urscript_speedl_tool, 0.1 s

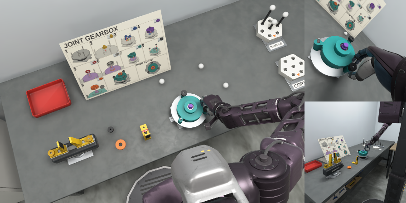R 220 1107 343, 1 100 0, -38 0 93, 31, tips 12 17 104, 20 61 105, 5 61 105, -8 34 51, -18 32 45. Base. Camera 1207, 0 95 32, 100 0 0

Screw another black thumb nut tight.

speedl(in_tool([0.003, 0.006, 0.000, 0.00, -0.01, -1.99]), a=5)
rq_move(157)
set_thumb([0.002, 0.011, 0.000])
set_index([0.000, 0.000, 0.000])
set_middle([0.000, 0.000, 0.000])
set_ring([0.000, 0.000, 0.000])
set_little([0.000, 0.000, 0.000])
set_base([0.000, 0.000, 0.00])
